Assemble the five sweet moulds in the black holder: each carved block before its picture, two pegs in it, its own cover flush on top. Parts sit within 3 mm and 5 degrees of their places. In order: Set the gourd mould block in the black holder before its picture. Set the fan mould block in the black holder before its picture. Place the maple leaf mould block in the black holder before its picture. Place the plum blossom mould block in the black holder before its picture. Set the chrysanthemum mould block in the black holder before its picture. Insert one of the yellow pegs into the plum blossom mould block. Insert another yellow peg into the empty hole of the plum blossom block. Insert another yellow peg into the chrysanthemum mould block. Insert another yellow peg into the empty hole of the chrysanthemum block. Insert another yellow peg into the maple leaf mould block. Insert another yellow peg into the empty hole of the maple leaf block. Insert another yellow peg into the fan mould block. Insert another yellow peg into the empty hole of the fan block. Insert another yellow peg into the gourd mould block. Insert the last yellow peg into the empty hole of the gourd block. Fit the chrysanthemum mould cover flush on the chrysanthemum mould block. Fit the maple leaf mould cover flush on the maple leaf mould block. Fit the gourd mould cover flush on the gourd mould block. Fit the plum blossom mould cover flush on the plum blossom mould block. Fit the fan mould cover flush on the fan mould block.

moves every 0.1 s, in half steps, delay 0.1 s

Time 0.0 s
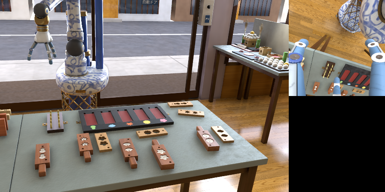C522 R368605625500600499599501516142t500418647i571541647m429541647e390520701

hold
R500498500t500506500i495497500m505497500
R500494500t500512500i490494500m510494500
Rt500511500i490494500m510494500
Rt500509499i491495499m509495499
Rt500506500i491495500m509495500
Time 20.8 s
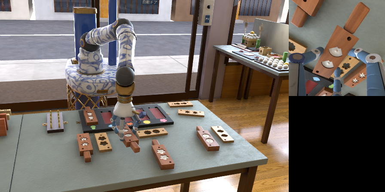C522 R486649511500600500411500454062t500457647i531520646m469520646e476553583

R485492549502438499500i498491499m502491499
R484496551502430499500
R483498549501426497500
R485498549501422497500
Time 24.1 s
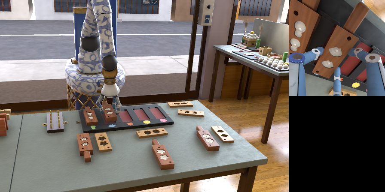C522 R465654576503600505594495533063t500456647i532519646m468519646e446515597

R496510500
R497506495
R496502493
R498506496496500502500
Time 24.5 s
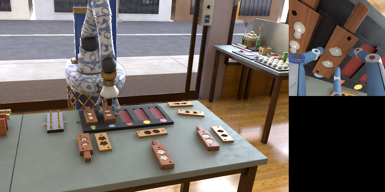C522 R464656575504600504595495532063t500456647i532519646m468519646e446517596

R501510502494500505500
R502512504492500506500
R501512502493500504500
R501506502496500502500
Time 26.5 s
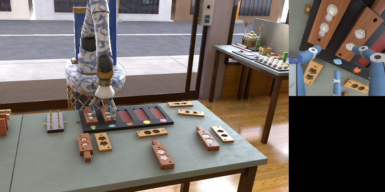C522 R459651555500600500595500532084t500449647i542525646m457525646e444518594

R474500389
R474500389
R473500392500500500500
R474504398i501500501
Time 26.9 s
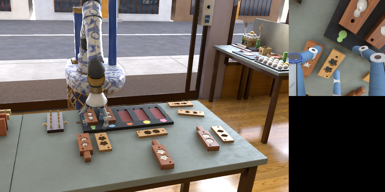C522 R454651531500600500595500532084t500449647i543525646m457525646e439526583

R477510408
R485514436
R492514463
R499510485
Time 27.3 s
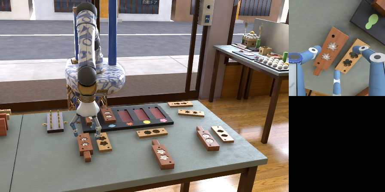C522 R449653513500600501595499532085t500449647i544526647m457525646e436538574

R500506496
hold
R500500500
hold
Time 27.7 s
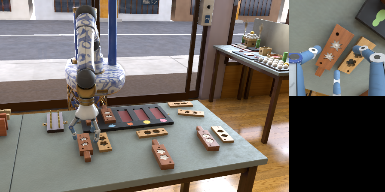C522 R449654511500600500595500532085t500449647i544526647m457525646e436540572

hold
R498514501
R497528499
R497532499
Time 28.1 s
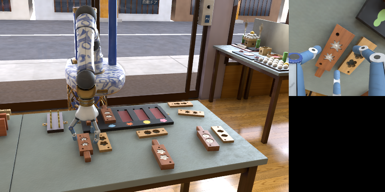C522 R449655511500600500595500532085t500449647i544526647m457525646e436540572

R499526498
R500516500
hold
hold
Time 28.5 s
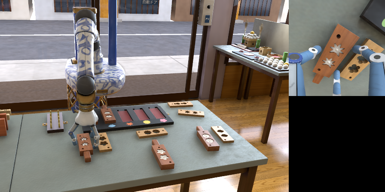C522 R448661510500600500595500532085t500449647i544526647m457525646e436544570

hold
Rt500506500i496497500m505497501
R500500500t500511500i491494500m510494501
Rt500512500i490494500m511494500
Rt500504500i490494500m510494500
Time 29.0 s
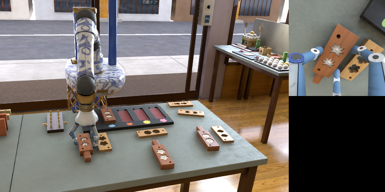C522 R448661510500600500595500532072t500456647i539522647m462522647e436544570

Ri498498499m502498499
Rt500506498i496496498m504495498
Rt500511497i494494497m507493497
Ri494493498
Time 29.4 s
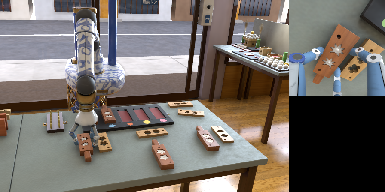C522 R448661510500600500595500532066t500457647i534521646m467521646e436544570

R500494500t500513498i493492498m508492498
R498482501t500512498m507491498e508488507
R500466504t500511498m505491498e506478512
R505454509500502500500i495492498
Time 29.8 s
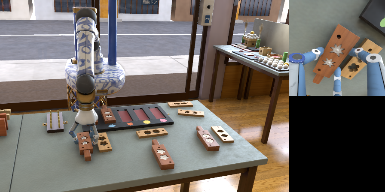C522 R448659510500600500595500532063t500457646i532520646m469520646e437543571

R507454519500508500500
R510460528501516502500i496492499
R515470537501526502500t500512498i497492499m504491498
R519478542501536502500
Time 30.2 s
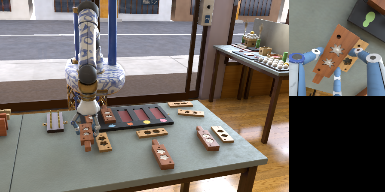C522 R450650515500600500597500524063t500457646i532520646m469520646e438535575

R519486544501546502500
R519492546501556502500i497492499m503491499
R519494546501564502500
R519496546501572502500
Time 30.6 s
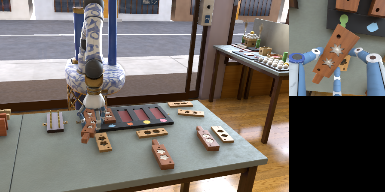C522 R454648524499600500599501488063t500456647i532520646m468519646e443529582

R519498546499576503500i498491499m502491499
R519500546499576503500
R519498546499576503500
R519498549501578502500e543488534
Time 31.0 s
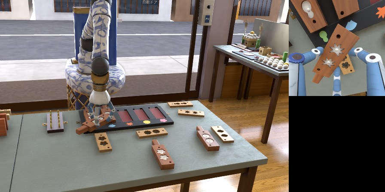C522 R458647534498600500579502438063t500456647i532519646m468519646e450525588

R520500548499578503500
R522500547499576503500
R519498546499576503500
R518498547499576503500
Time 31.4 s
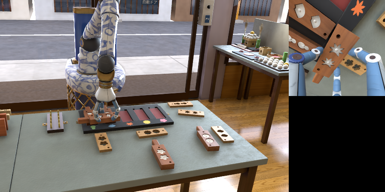C522 R462647544497600501533502406063t500456647i532519646m468519646e459522595

R519500546500576504500
R520500548500576504500
R520500548499576503500
R519498546497576504500
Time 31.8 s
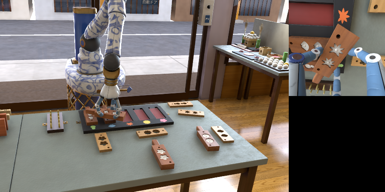C522 R466647554496600502478501402063t500456647i532519646m468519646e466521603

R519498546497576504500
R520500548497576504500e537500546
R519500549497572504500
R518500547497564504500
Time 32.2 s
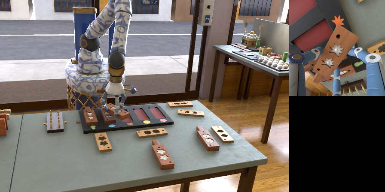C522 R470647564495600502430498429063t500456647i532519646m468519646e473520612

R519502546499554503500
R519504546499544503500
R519508546499532503500
R519514544500522500500
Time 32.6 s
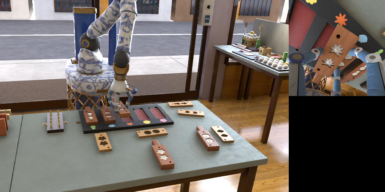C522 R474648574494600502409495459063t500456647i532519646m468519646e478520620

R514518536500514500500
R509520522
R503516510
R501510502
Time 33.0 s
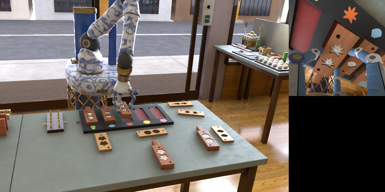C522 R477652580494600502406495467063t500456647i532519646m468519646e480521624

R500504500
hold
hold
R502502499
R506506499499500498500
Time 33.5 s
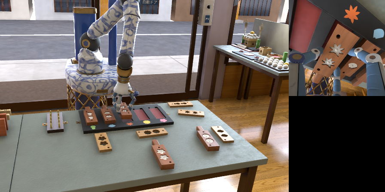C522 R477653581494600502406495467063t500456647i532519646m468519646e481522623

R509508500
R507508501
R504508500
R502508499
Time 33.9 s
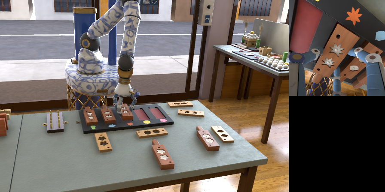C522 R478655581495600502406495467063t500456647i532519646m468519646e482523622

R501504497
R505502497499500498500
R504506498499500494500
R500510500498500492500
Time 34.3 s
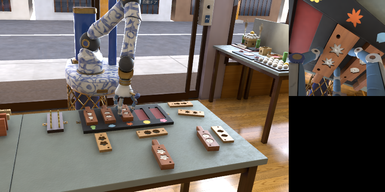C522 R479656580495600501406496467063t500456647i532519646m468519646e482524621

R496512502497500490500
R496512502496500493500
hold
hold
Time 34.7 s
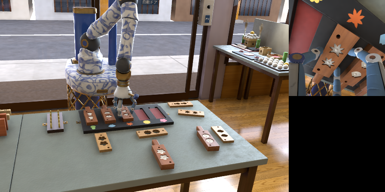C522 R479659580501600500405500467063t500456647i532519646m468519646e479523616

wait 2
R500502500t500507499i499496499m501496499
Rt500501500i500500501m501500500
Rt500499500i501500500m499500500
R500498500t500499500i502501500m498501500
R500486500t500498500i503501500m497501500
R501474497t500498500i503501500m496501500
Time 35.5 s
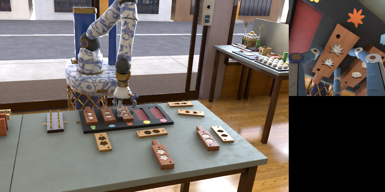C522 R479659580501600499405501467066t500454647i533520646m468520646e478523616

R506466481t500493500i510505500m488505500
R513464460t500495500i508504500m490505500
R523474432t500498500m493504500
R529484408500502500500t500501500i503501500e528536476
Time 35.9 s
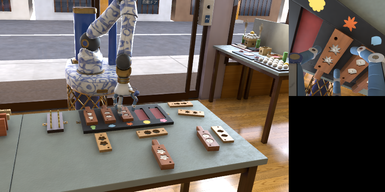C522 R480652576501600499405501467081t500449647i541524647m459524646e478520619

R534494397
R534498397500502500500
R533500399500504500500
R533500399
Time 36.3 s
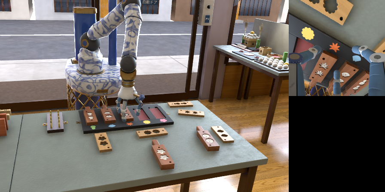C522 R487650556500600500405500469084t500449647i543525647m457525646e483529613

R535500398498504501500
R534500397
R534500397499504498500
R533500399
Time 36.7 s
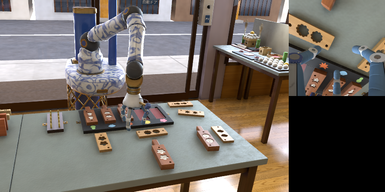C522 R494650535499600500404499471084t500449647i543525647m457525646e486542601

R531504403
R530506415497502499500
R521510437
R512512462
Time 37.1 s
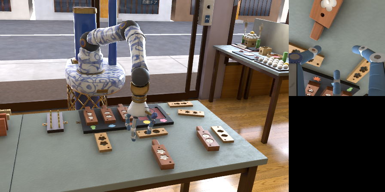C522 R501651515499600501404499473084t500449647i543525647m457525646e483557587

R505508484
hold
hold
hold
